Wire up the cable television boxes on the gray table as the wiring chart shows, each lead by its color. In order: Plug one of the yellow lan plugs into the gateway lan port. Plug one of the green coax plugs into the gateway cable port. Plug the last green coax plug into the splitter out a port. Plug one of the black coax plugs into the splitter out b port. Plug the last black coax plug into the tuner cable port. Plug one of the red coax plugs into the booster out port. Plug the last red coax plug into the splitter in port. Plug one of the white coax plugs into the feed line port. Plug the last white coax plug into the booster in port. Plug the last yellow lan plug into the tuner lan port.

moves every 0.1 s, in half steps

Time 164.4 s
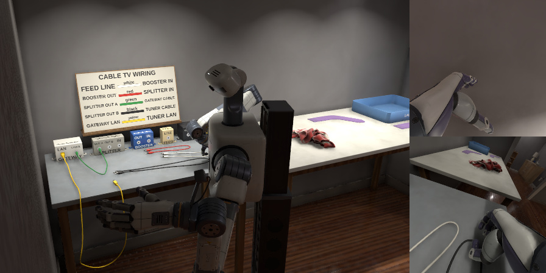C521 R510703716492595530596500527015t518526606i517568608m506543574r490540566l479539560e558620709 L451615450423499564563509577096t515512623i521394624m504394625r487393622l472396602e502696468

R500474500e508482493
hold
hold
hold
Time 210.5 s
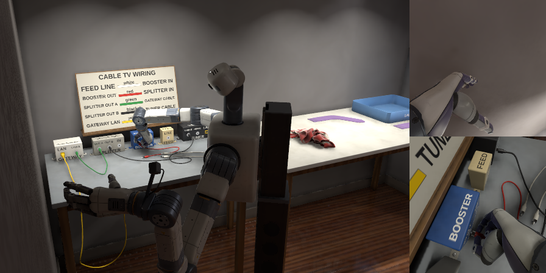C521 R410703751442578524581550532001t516535606i518557608m506545563r490543556l478542551e496647713 L427615470437499578577509563096t515512623i521394624m504394625r487393622l472396602e481696477

R498500508
R496500509
hold
R498500508
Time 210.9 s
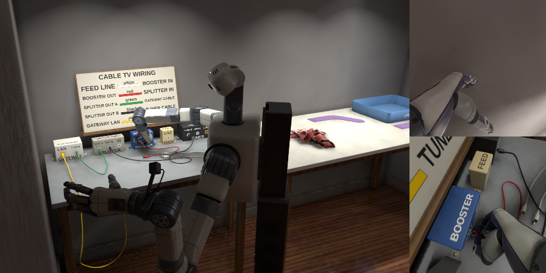C521 R410703751442578524581550532001t516535606i518557608m506545563r490543556l478542551e495647713 L427615470437499578577509563096t515512623i521394624m504394625r487393622l472396602e481696477

hold
hold
hold
R499500503t503507497i502492495m500500501l500500501
R499500498t502502499i501498497m500499505r500499504l501498502
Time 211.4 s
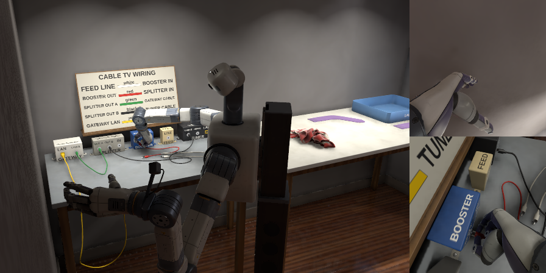C521 R410703751442578524581550532001t516535606i519557608m506545563r490543556l478542551e496647713 L427615470437499578577509563096t515512623i521394624m504394625r487393622l472396602e481696477

Rt502497502i500505499m500501507r500498508l501497507
R499502498t501495501i499507500m500499509r500498506l501498507
R500504496503502501500t501494501i499507500m500499507l500499506
R498506492505504501500t500497500i499504500r500500502
